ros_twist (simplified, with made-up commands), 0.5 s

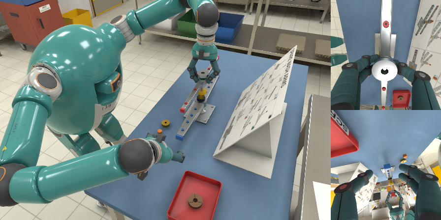R 505 -193 112, -4 72 -70, -99 8 15, 58, tips 0 -38 146, 12 37 146, -12 37 147. L 506 117 174, 1 1 -100, 100 -3 1, 26, tips 0 21 144, 12 -22 146, -12 -21 146. Base. Camera 716 -601 663, -35 67 -66, 90 44 -4

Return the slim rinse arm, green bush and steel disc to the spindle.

right_twist: {linear: {x: 0.000, y: 0.000, z: 0.000}, angular: {x: 0.00, y: 0.00, z: 0.00}}
right_gripper: {position: 0.058}
right_thumb: {thumb_x: 0.000, thumb_y: 0.000, thumb_z: 0.000}
right_index: {index_x: 0.000, index_y: 0.000, index_z: 0.000}
right_middle: {middle_x: 0.000, middle_y: 0.000, middle_z: 0.000}
left_twist: {linear: {x: 0.001, y: 0.000, z: -0.057}, angular: {x: 0.00, y: 0.00, z: 0.00}}
left_gripper: {position: 0.011}
left_thumb: {thumb_x: 0.000, thumb_y: 0.000, thumb_z: 0.000}
left_index: {index_x: 0.000, index_y: 0.000, index_z: 0.000}
left_middle: {middle_x: 0.000, middle_y: 0.000, middle_z: 0.000}
cmd_vel: {linear: {x: 0.000, y: 0.000}, angular: {z: 0.000}}
